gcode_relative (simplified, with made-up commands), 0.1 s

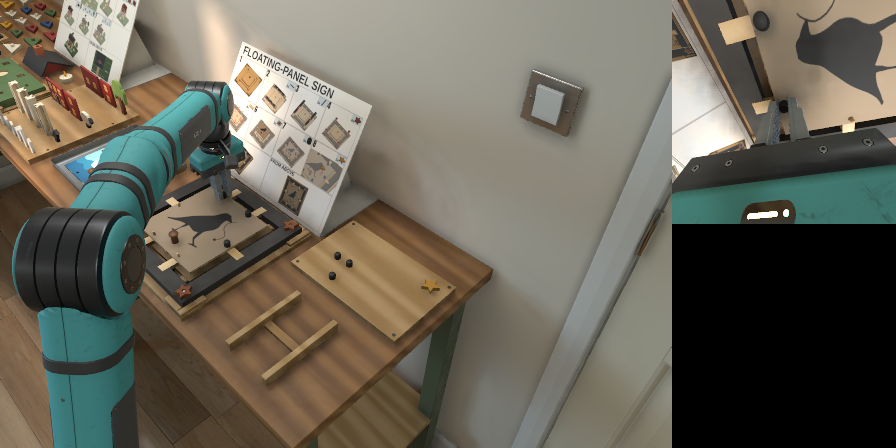R 764 -374 851, 0 0 -100, -35 94 0, 13. Base. Camera -246 -197 1642, 68 -31 -67, -41 -91 0

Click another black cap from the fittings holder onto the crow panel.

G91 G1 X0.0 Y0.0 Z0.0 A0.0 B0.0 C0.0 S30.5
